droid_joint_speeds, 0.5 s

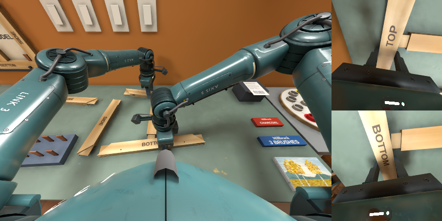R joints 106 11 -112 117 -83 66 5, 311 7 819, 0 0 -100, 99 12 0, 42. L joints 95 6 -115 44 -69 77 -65, 613 89 819, 1 0 -100, -99 16 -1, 42. Torso joints 290. Base. Head 0 47. Camera 108 0 1218, 68 0 -73, 0 -100 0

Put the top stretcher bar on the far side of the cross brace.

[-0.01, -0.06, 0.02, -0.05, 0.01, 0.01, 0.02, 0.71, 0.01, 0.05, 0.00, 0.04, -0.01, 0.00, -0.02, 0.71, 0.000, 0.000, 0.000, 0.000, 0.00, 0.00]
